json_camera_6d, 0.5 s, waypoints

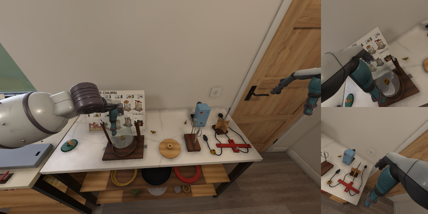R 542 -31 481, 0 78 63, -6 -63 78, 119, tips 21 -14 152, 30 130 154, 6 130 155. L -226 73 612, 0 78 62, 5 62 -78, 119, tips 21 21 149, 30 -124 155, 6 -123 155. Base. Head -4 38. Camera 678, 0 -78 -62
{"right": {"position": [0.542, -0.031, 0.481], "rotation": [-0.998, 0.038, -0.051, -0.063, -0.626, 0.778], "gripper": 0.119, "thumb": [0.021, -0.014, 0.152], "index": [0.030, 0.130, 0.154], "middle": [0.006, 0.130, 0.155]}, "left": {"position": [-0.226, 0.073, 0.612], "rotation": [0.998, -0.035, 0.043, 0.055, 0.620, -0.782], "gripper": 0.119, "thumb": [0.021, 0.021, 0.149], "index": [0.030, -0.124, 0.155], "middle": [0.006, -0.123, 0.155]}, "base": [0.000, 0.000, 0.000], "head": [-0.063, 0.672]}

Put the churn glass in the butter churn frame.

{"right": {"position": [0.543, -0.032, 0.480], "rotation": [-0.998, 0.038, -0.050, -0.063, -0.622, 0.781], "gripper": 0.119, "thumb": [0.021, -0.014, 0.152], "index": [0.030, 0.130, 0.154], "middle": [0.006, 0.130, 0.155]}, "left": {"position": [-0.227, 0.101, 0.633], "rotation": [0.998, -0.039, 0.050, 0.063, 0.621, -0.781], "gripper": 0.109, "thumb": [0.020, 0.002, 0.153], "index": [0.029, -0.102, 0.158], "middle": [0.006, -0.114, 0.155]}, "base": [0.000, 0.000, 0.000], "head": [-0.063, 0.672]}
